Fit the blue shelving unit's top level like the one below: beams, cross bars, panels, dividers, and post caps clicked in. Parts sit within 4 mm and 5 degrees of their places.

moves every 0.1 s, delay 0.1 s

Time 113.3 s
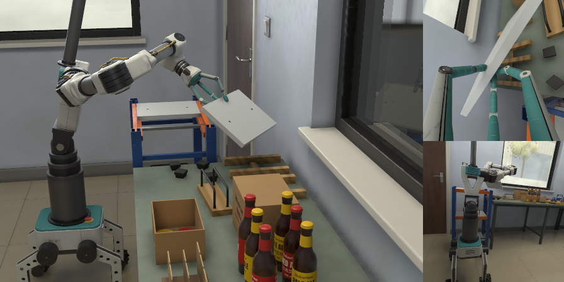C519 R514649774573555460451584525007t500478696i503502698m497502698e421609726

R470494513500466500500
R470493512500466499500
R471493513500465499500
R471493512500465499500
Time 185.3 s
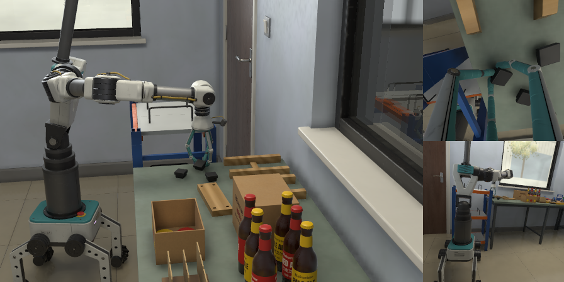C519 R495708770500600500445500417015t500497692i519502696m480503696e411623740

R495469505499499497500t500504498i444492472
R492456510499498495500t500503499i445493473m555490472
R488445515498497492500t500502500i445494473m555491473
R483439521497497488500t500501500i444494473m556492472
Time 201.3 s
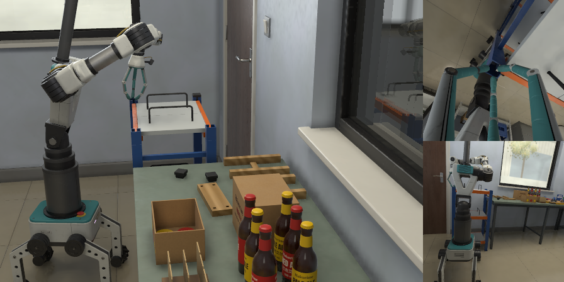C519 R412676901485599495516498401022t500483699i514509699m484509700e432592817

Ri512500503
hold
R498516499t500492504i513500504
Ri514500504
Rt500491504
Ri515500504
R497519499t500490504
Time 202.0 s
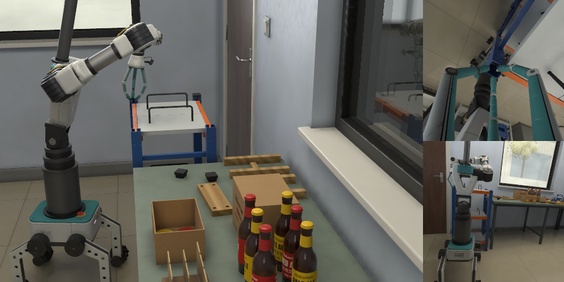C519 R411676901485599496516498401022t500483699i514509699m484509700e432592817

R497521498i516500504
R497522498t500489504
Ri517500504
hold
Rt500489505i518501505
Ri519501505
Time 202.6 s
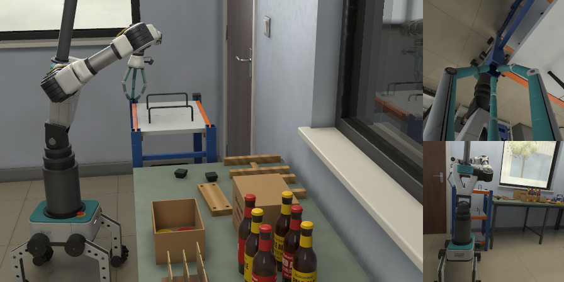C519 R411676901485599496516499401022t500483699i514509699m484509700e432592817

hold
R497520499t500482504i525504504m495503500
R498516499t500478504i529505504m493504500
R499512500t500476504i530507504
R499508501t500476504i532508504
R501504502t500492501i532510505
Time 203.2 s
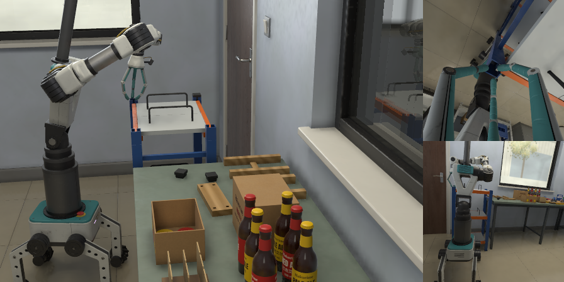C519 R411677900485599495516498401036t500470701i516508697m478513700e432592817

R503499501t500510498i533510506
R504496501t500513498i533511506
R505493501t500509498i533511505
R505492501t500504499i532511504
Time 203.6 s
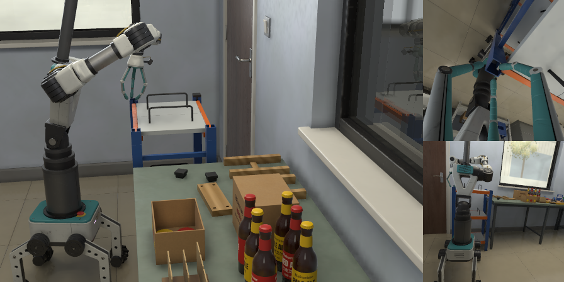C519 R411676901485599493517496402041t500470701i520510699m477513700e432592818

R505491501
R501489501i488498499
R500487502i475493498
R500490502i477493497
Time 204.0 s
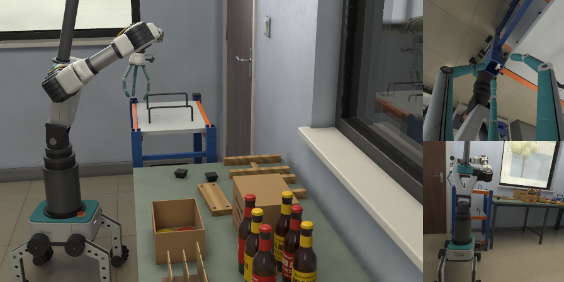C519 R412673901485599493517496402057t500473700i547520703m477513700e431591818

hold
R500498501i495499499
hold
Ri499500500
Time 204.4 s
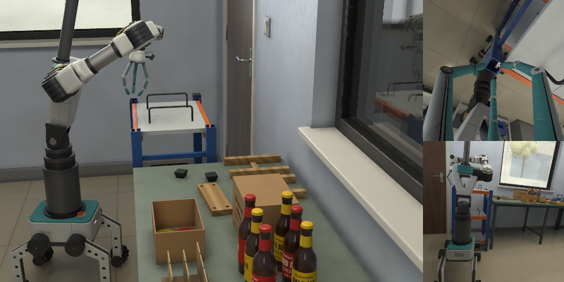C519 R413670901485599493517496402041t500473700i523513700m477513700e431590818

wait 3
R499501501
hold
R499501501
hold
hold
R501495496501502499500t500495500i505503500m496503500e497494491
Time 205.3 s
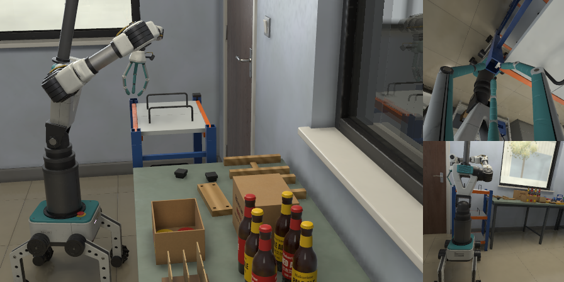C519 R413671901485599493517496402041t500473700i523513700m477513700e431590818

R503490490502505497500t500489500i509505500m491505500e495490481
R507480478505509494500
R510474467507513492500
R515470455508518490500
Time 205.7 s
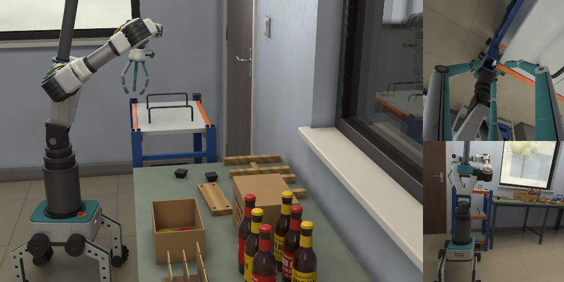C519 R414667897488599497511499401060t500463700i531518700m469518700e429587812

R518470446509521489500
R520475441508523489500e469488420
R521481438506524489500e465492423
R522489438504526490500e464497430
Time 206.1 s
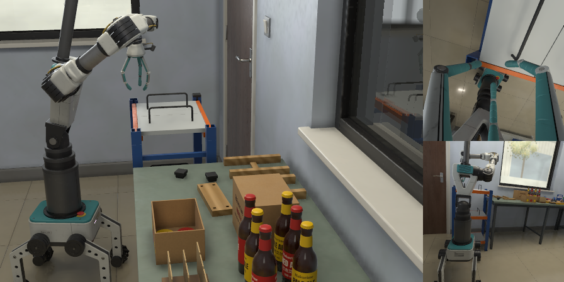C519 R422658879502600509487509401061t500462700i532518700m468518700e421581787

R523494437503526491500e465504435
R524496437502526493500e466509440
R524497437501526494500e466511445
R524497437501527494500e466514449
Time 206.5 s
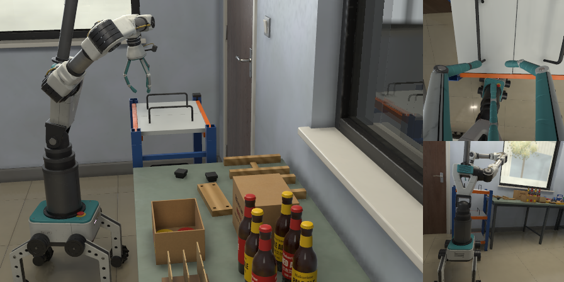C519 R431655858515598511459516410061t500462700i532518700m468518700e409581764

R525497437501527494500e465516452
R524497437501526494500e467521454
R524498437501526494500e472529456
R524498437501526493500e474533459
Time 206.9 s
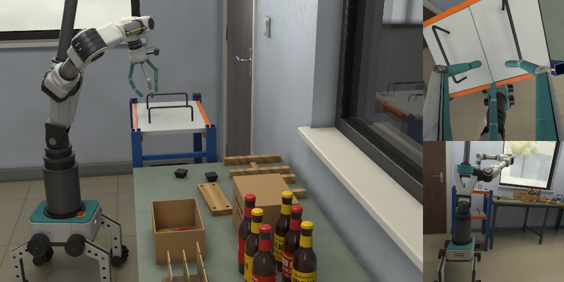C519 R439655836524597507435522427061t500462700i532518700m468518700e397586748

R525499437501526493500e473532462
R524502438502526493500e471529467
R524507440502525494500e472527471
R523516442502524495500
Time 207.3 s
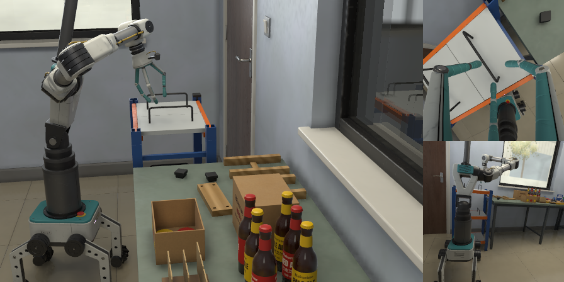C519 R448655813533594501418529450061t500462700i532518700m468518700e388596735

R523524444502523496500
R522531446502522497500
R522535447502522498500
R522537448503521500500
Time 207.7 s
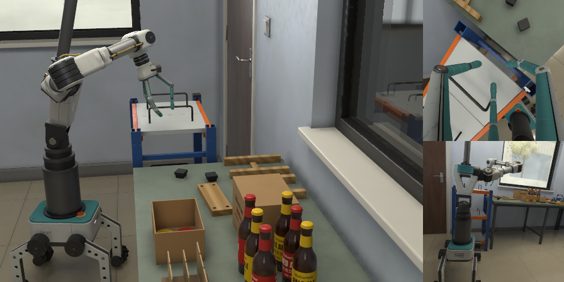C519 R457663794536593495409534475061t500462700i532518700m468518700e380606727

R522539448504521502500e488525489
R522539448505521505500
R523539448505521508500
R524538447506521512500
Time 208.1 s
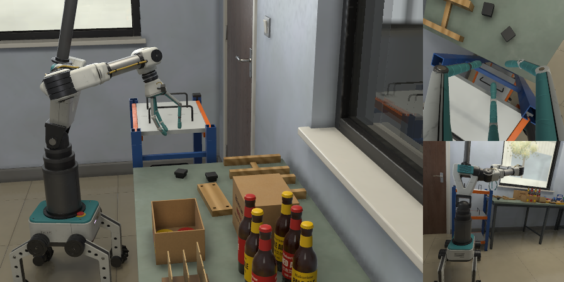C519 R464677775531595492405531499061t500462700i532518700m468518700e376615723

R525538448507521515500
R523536450508520516500
R521533456507518516500
R516525465506514514500
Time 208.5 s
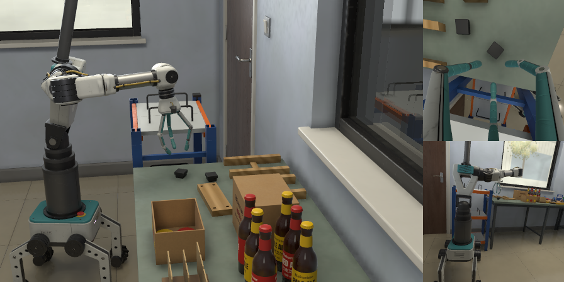C519 R471690758512599495404513524061t500462700i532518700m468518700e380619723

R512517476504509510500
R506509487502505506500
Re506499503
hold
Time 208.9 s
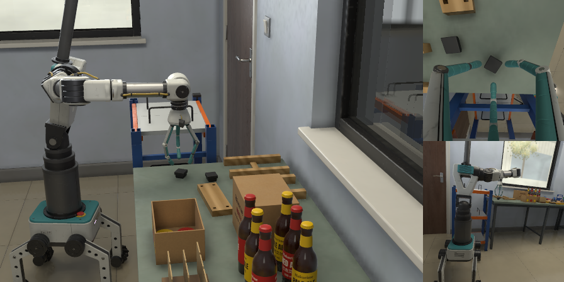C519 R474696750500600500406500535061t500462700i532518700m468518700e387620726

hold
R499498502500500499500
hold
R499502501
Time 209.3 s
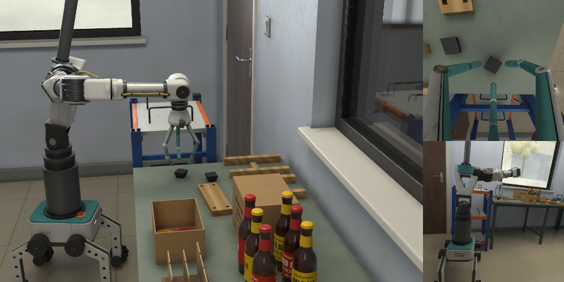C519 R474697750500600500406500535061t500462700i532518700m468518700e388620726

R499508501
R500518501
R500526502
R500526502
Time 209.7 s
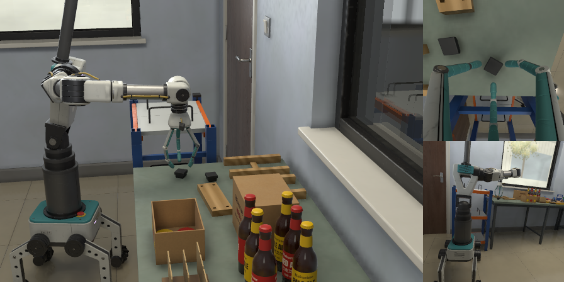C519 R474700750500600500406500535061t500462700i532518700m468518700e388621726

R499520502500500499500
R499511501
hold
hold
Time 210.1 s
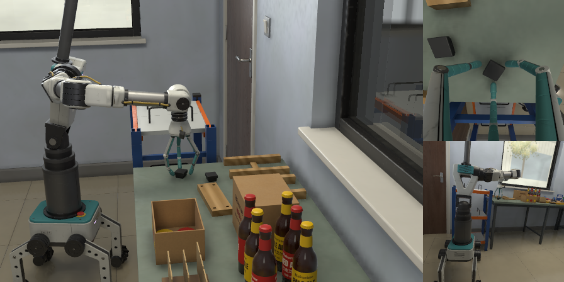C519 R474707750501600500406501535061t500462700i532518700m468518700e388623726

R499499501
Rt500505500i495497500m505497500
hold
Rt500505500i495497500m505497500
Rt500501500i498499500m501499500
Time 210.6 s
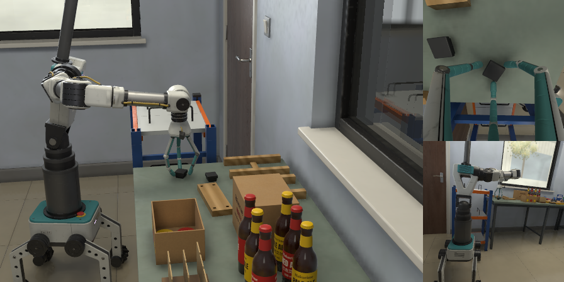C519 R474708750501600500406501535053t500467700i528516700m472516700e388623726

Rt500506498i492496498m508496498
Rt500503500i498499500m502499500
Rt500504500i495497499m505497499
Rt500508498i487493496m513493496
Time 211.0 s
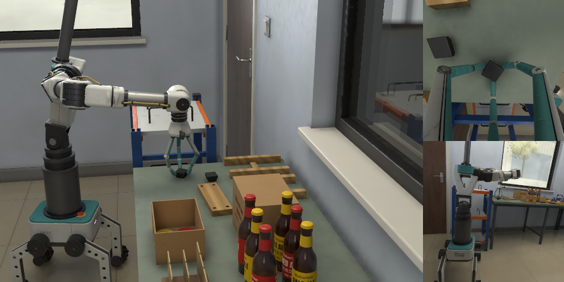C519 R474708750501600500406501535044t500472699i525514699m475514699e388623726

Rt500511497i484491495m516491495
Rt500506498i489495497m511495497
Rt500510497i483492495m517492495
Rt500513496i478489493m522489493
